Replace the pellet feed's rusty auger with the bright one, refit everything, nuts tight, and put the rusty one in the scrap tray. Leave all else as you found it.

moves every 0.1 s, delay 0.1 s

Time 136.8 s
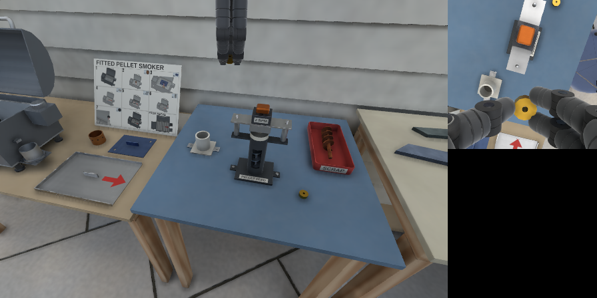C541 R508537374500600500499500400014t500481676i515517678m485518677e582441288

R510546506500497499500
R504556503501496499500
R500557500501497500500
R499548499501497500500e512521522
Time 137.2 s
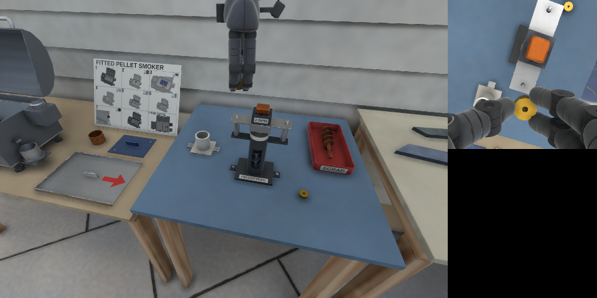C541 R512557377501600500504500400014t500481676i515517678m485518677e589448296

R499535498e506515515
R498521498500499500500e504510510
R498510499
hold
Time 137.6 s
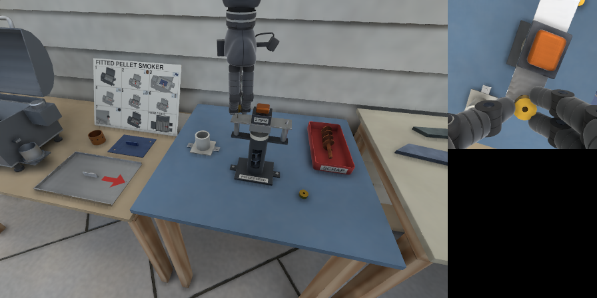C541 R512571376501600500506500400014t500481676i515517678m485518677e592454302

hold
hold
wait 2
R499501500
R499504500
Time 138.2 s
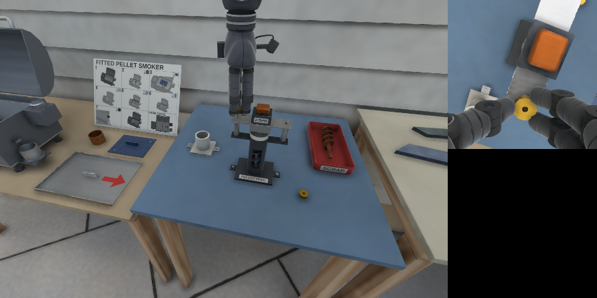C541 R512571376500600500506500400014t500481676i515517678m485518677e592455303

R499505500
R499505500
R499504500
R499503499
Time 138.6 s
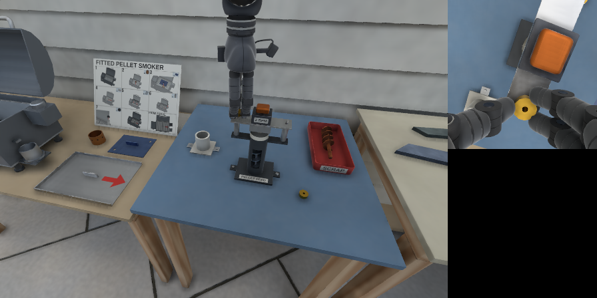C541 R512573377500600500506500400014t500481676i515517678m485518677e593456304

R499501499
hold
hold
R499500499501520500500
R500500499501539500500e511513510
